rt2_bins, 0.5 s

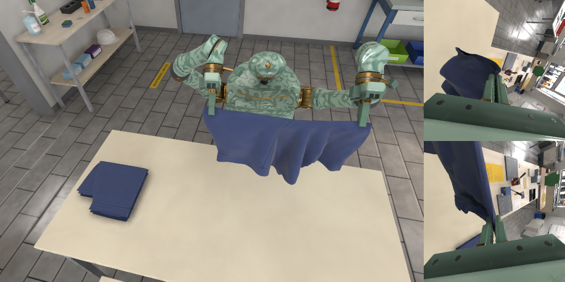R 570 -198 537, 71 3 -70, 70 2 71, 6. L 573 283 537, 70 -3 -71, 71 -1 70, 3. Base. Camera 1198 -98 1106, -65 -11 -75, -13 99 -3

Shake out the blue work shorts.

0 128 138 128 128 128 128 245 128 118 128 128 128 128 254 128 128 128
